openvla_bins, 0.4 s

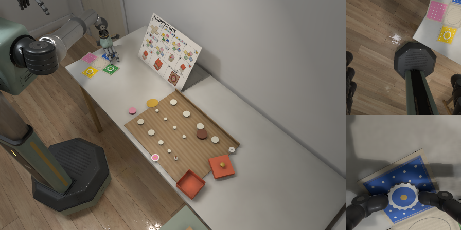R -425 -400 1803, 2 62 78, 57 64 -52, 35, tips 0 -27 128, 23 89 139, 0 25 130, -23 91 138. L -730 -567 1439, -1 58 82, 91 34 -23, 126, tips 0 76 145, 23 -74 147, 0 -74 147, -23 -74 147. Base. Camera 1252, 1 -58 -82

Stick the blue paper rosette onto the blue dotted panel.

128 126 126 128 128 128 89 128 125 128 128 128 128 128 131 128 128 129 128 128 128 128 128 128 128 255 128 128 128 128 128 128 128 128 128 128 128 128 128 128 128
